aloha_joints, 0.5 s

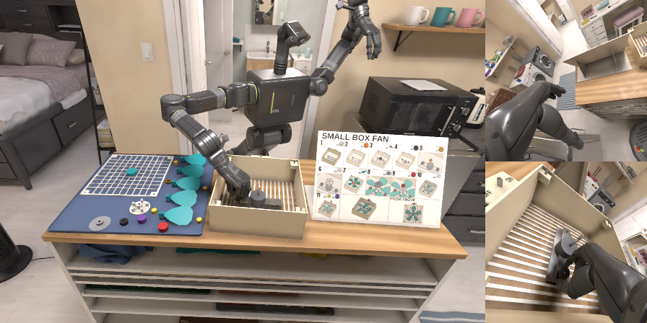R joints 99 78 -98 91 114 -57 -40, 479 -398 37, 0 0 -100, 69 72 0, 15, tips 16 26 124, 15 69 125, 6 44 65, -10 42 58, -22 41 53. L joints 18 136 47 104 134 -92 42, 262 239 442, 0 0 -100, -100 0 0, 96, tips 15 12 123, 21 -106 124, 4 -106 125, -13 -107 122, -28 -104 102. Torso joints 270. Base. Camera 1128 -680 640, -76 35 -55, 40 92 3
[0.309, 2.372, 0.814, 1.817, 2.331, -1.605, 0.739, 1.00, 0.015, 0.012, 0.123, 0.021, -0.106, 0.124, 0.004, -0.106, 0.125, -0.013, -0.107, 0.122, -0.028, -0.104, 0.102, 1.725, 1.362, -1.707, 1.597, 1.992, -0.996, -0.703, 0.16, 0.016, 0.026, 0.124, 0.015, 0.069, 0.125, 0.006, 0.044, 0.065, -0.010, 0.042, 0.058, -0.022, 0.041, 0.053, 0.270, 0.000, 0.000, 0.000]

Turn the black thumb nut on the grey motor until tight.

[0.309, 2.372, 0.814, 1.818, 2.331, -1.605, 0.739, 1.00, 0.015, 0.012, 0.123, 0.021, -0.106, 0.124, 0.004, -0.106, 0.125, -0.013, -0.107, 0.122, -0.028, -0.104, 0.102, 1.796, 1.359, -1.672, 1.593, 1.986, -1.093, -0.656, 0.18, 0.016, 0.024, 0.124, 0.015, 0.069, 0.125, 0.006, 0.044, 0.074, -0.010, 0.040, 0.064, -0.021, 0.039, 0.059, 0.270, 0.000, 0.000, 0.000]
